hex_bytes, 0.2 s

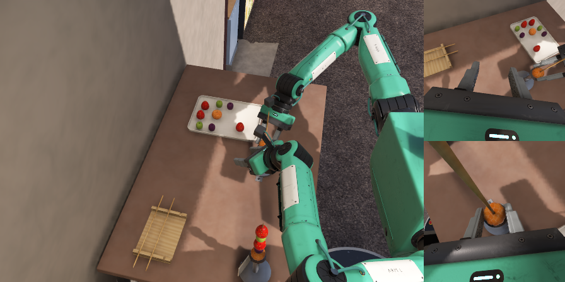R 180 1102 963, -37 77 -52, -82 0 57, 38. L 100 968 798, -50 64 57, 75 0 66, 53. Base. Camera 1228, 0 75 66, 100 0 0

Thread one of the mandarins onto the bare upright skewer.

800800800800800800ADA800800800800800800844800800800
